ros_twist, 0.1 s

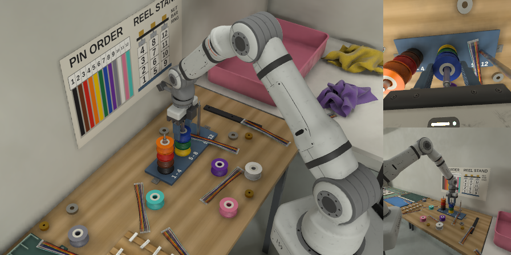R 243 -560 883, 0 0 -100, -81 -59 0, 54. Base. Camera 627 495 1896, -27 -70 -66, -93 36 1

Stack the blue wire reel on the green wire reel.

twist: {linear: {x: 0.000, y: 0.000, z: 0.000}, angular: {x: 0.00, y: 0.00, z: 0.00}}
gripper: {position: 0.050}
cmd_vel: {linear: {x: 0.000, y: 0.000}, angular: {z: 0.00}}
